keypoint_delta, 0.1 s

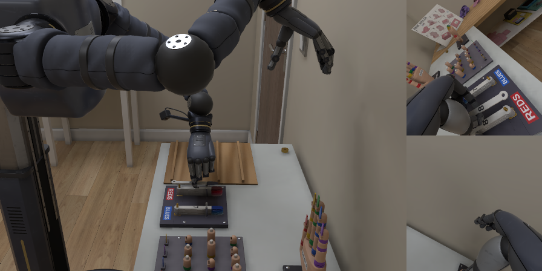R 213 273 890, 0 100 0, 100 0 -6, 96, tips 15 -12 123, 21 106 124, 4 106 125, -13 107 122, -28 104 102. L -19 636 975, 2 100 -9, 1 9 100, 2, tips 15 -33 124, 16 -57 125, 6 -44 72, -10 -40 64, -22 -39 57. Camera 699, 0 45 89, 100 0 0

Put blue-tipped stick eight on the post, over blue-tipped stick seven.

R500500500501500500501501500 L507500453503500495503501504t500497499i500503499m500500500r500500501l501500501
